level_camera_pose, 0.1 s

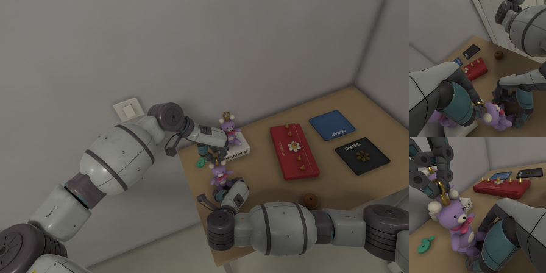R -60 853 452, -36 71 61, 86 -1 52, 39, tips 23 18 153, 21 99 154, 9 55 79. L -77 710 487, 0 100 0, -99 0 -14, 0, tips 22 -48 152, 25 -66 154, 9 -54 89. Base. Camera 872, -13 76 63, 99 16 0
R485713363464571561586499552039t500500500i500500500m500500500 L481677372500600500401500486000t500500500i500500500m500500500 B500500500

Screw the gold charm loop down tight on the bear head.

R485714363464571561586499552024t501522497i502479497 L481678372499600499405500530000t500497499i500502499m500499500
